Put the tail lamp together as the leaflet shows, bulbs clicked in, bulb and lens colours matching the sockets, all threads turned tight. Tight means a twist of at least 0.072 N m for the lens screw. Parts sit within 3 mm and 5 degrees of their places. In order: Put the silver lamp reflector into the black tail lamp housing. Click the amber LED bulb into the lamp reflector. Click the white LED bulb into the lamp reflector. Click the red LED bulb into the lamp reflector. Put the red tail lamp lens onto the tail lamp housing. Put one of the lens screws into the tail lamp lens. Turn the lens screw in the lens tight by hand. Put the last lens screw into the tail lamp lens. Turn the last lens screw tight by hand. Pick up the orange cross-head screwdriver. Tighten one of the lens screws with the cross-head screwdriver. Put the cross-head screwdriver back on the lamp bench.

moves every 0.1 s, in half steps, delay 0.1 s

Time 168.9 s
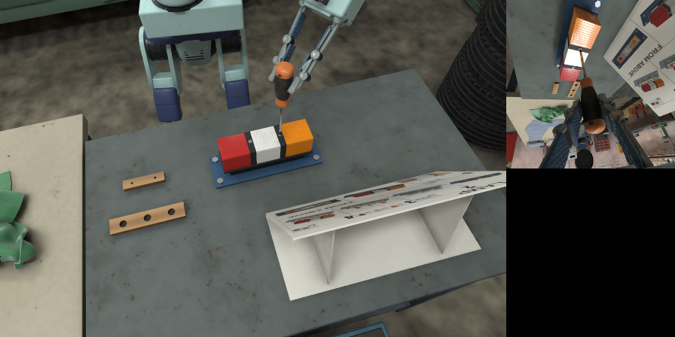C559 R517614362452572450572500431032e475522421

R501504499500536500500
R500504497500536500500
R500504497500536500500
R500504497499536499500
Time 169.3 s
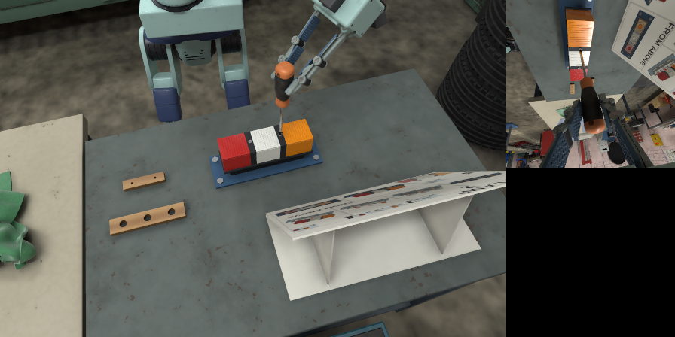C559 R517614361440572465551500414032e483529414

R500504497499532499500
R500504497500526500500
R501504499500516500500
R500504500
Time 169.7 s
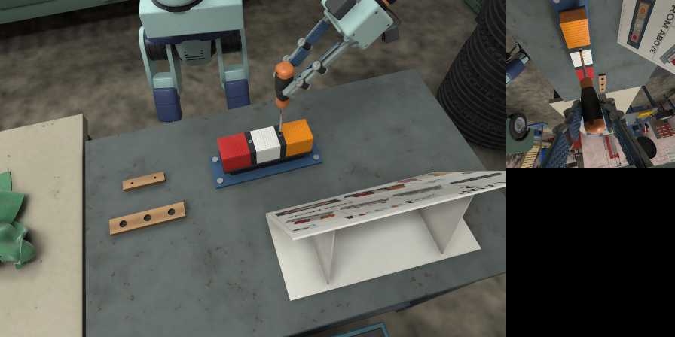C559 R517614360434572478532500405032e488535410

hold
hold
R499490499
R500474500e490494501
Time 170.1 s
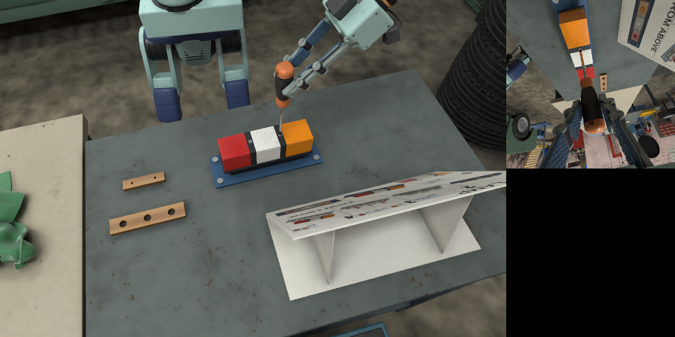C559 R517614360434572479531500405032e488536409

R504450504500502497500
R511436514500502492500
R529488527508502476500
R543538539512502461500
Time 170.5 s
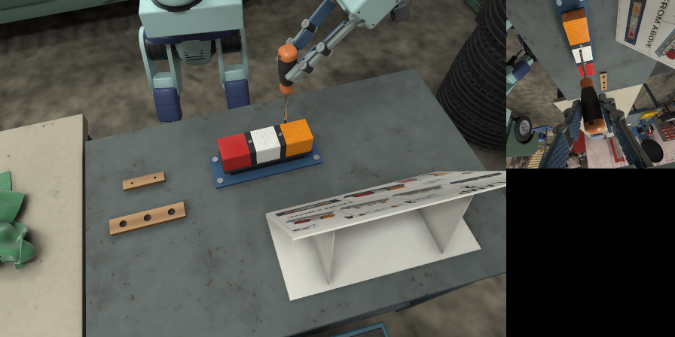C559 R519605362438576480530499405032e486533411

R550562549514502454500
R554566553515502449500
R557570553517502448500e448480500
R556570552517502448500e446484496
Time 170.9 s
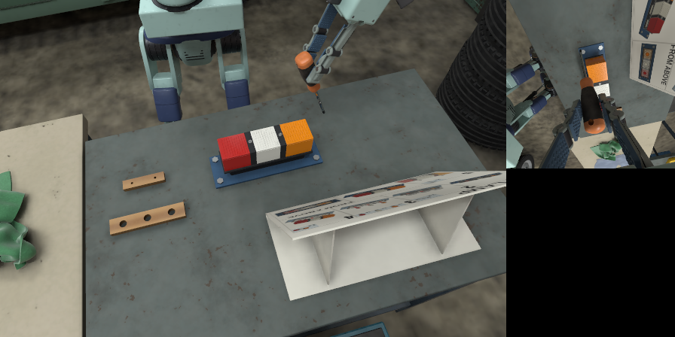C559 R531619373468594490529499404032e477527413

R556572552515502449500e451488495
R554572553515502449500
R554574553514502451500
R554574551514502451500
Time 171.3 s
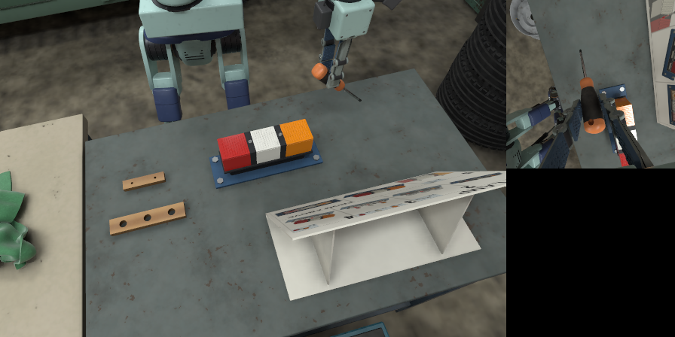C559 R543635385504600501527500404032e467525412

R554576551514500451500
R551578548512502452500e469542441
R551578548512502452500
R549572548512500455500
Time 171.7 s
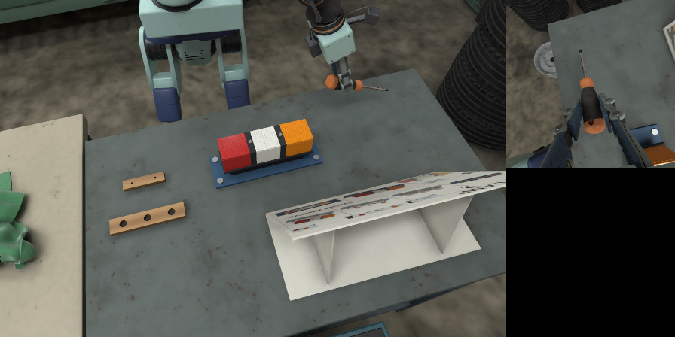C559 R554651396539592510525500403032e461530404

R542566543511502459500
R535556533511502465500
R522544523508500476500
R511534512502500487500
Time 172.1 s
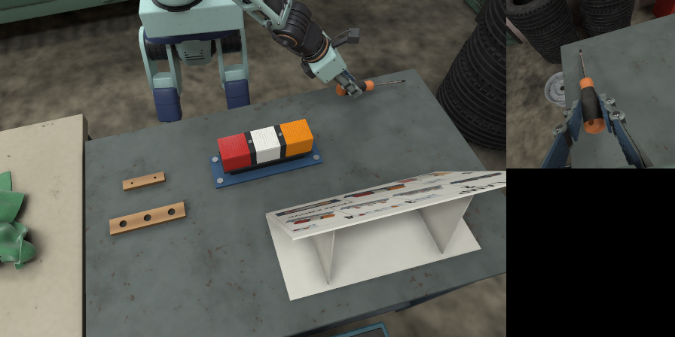C559 R563664404563576517525501403032e458547388

R504528507500500494500
R503526506
R501526501
R501524501
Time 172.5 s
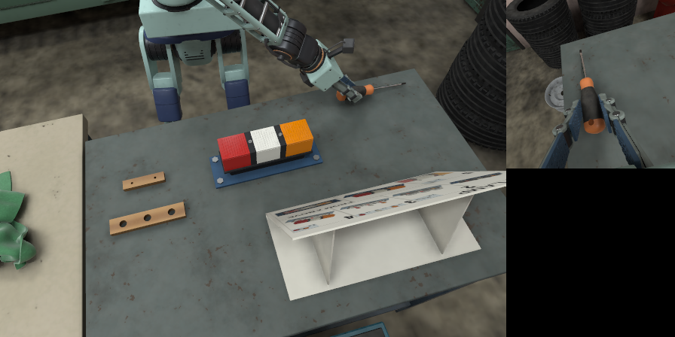C559 R564671405566573517525500403032e459554384

R500514500
hold
hold
R499502501500500503513
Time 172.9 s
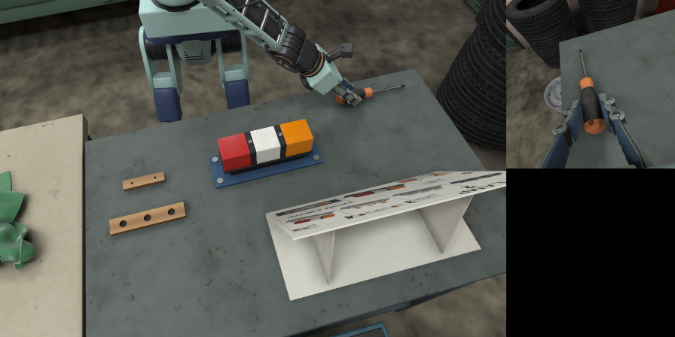C559 R564673405566573517525500403032e460557382

hold
hold
R500500500500500500500
hold
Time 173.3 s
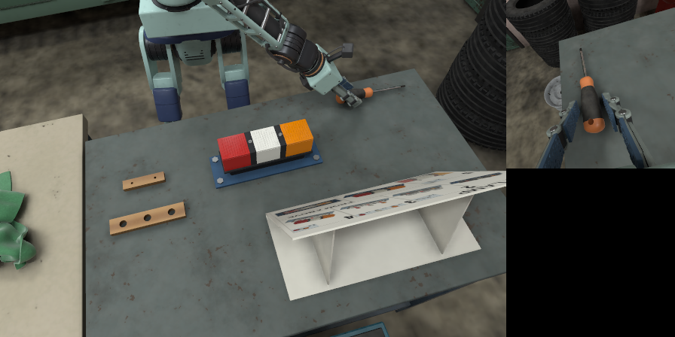C559 R564673405566574517525500403045e461556383

hold
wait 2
R500476500
R500450500500500500506
R494424503497500506500
